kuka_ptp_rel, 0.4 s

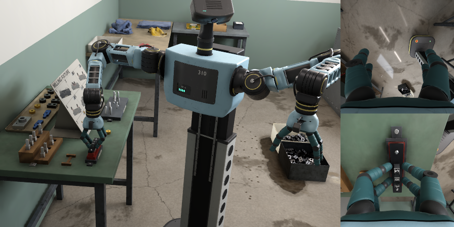R joints 93 94 -118 129 -106 70 98, 321 -355 59, 1 1 -100, -50 87 1, 18, tips 19 -17 129, 19 16 130, -19 17 130, -19 -17 130. L joints 32 120 -25 111 -62 91 -84, 329 472 318, 0 0 -100, 0 -100 0, 112, tips 19 66 131, 19 -66 131, -19 -66 131, -19 66 131. Torso joints 761. Base. Camera 1369 649 867, -78 -47 -41, -53 84 5

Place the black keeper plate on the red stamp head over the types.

R: PTP_REL {A1 -0.26, A2 -0.16, A3 -0.16, A4 -0.23, A5 -0.19, A6 -0.39, A7 0.02}
R: GRIP(3.2)
R: SET_thumb({thumb_x 0.0, thumb_y -2.0, thumb_z 1.0})
R: SET_index({index_x 0.0, index_y 3.0, index_z 2.0})
R: SET_middle({middle_x 0.0, middle_y 3.3, middle_z 1.5})
R: SET_ring({ring_x 0.0, ring_y -3.0, ring_z 2.0})
L: PTP_REL {A1 -0.10, A2 -0.06, A3 0.09, A4 -0.05, A5 -0.02, A6 0.02, A7 0.03}
